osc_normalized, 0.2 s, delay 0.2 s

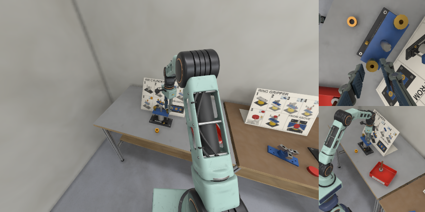R 595 95 172, -1 -1 -100, 85 52 -1, 36. Base. Camera 4 138 717, 75 3 -67, 4 -100 0

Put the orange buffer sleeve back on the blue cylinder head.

[0.003, 0.004, -0.008, 0.000, 0.000, 0.000, 0.48, 0.000, 0.000, 0.000]
